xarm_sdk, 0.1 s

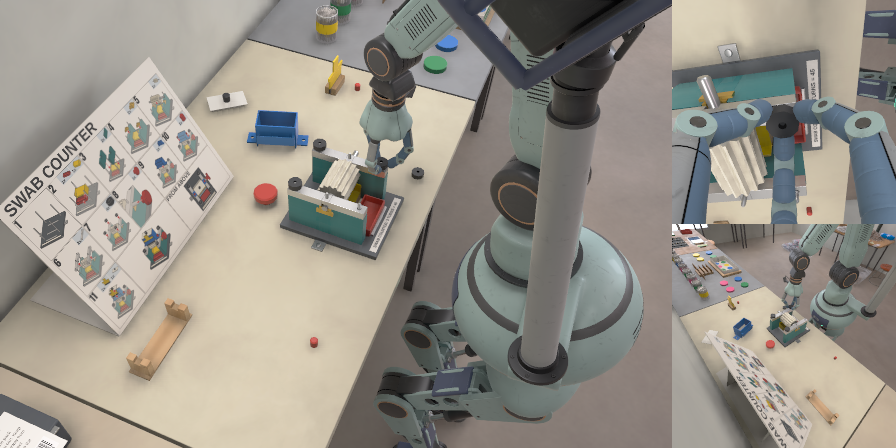R 250 -89 120, 0 0 -100, -79 62 0, 20, tips 0 -19 146, 15 8 146, -16 9 146. Base. Camera 1 784 1013, 23 -60 -77, -92 -39 2
arm.set_servo_cartesian([249.6, -89.3, 119.6, -179.8, -0.1, -128.0])
arm.set_gripper_position(122)
arm.move_thumb(0.0, -19.2, 146.2)
arm.move_index(15.3, 8.1, 146.0)
arm.move_middle(-15.6, 9.1, 146.1)
base.move(0.0, 0.0, 0.0)

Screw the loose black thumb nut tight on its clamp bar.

arm.set_servo_cartesian([249.8, -89.4, 120.1, -179.8, -0.1, -134.7])
arm.set_gripper_position(26)
arm.move_thumb(0.0, 4.4, 132.6)
arm.move_index(-12.2, -7.3, 125.5)
arm.move_middle(13.1, -7.6, 124.7)
base.move(-0.1, 0.1, 0.0)
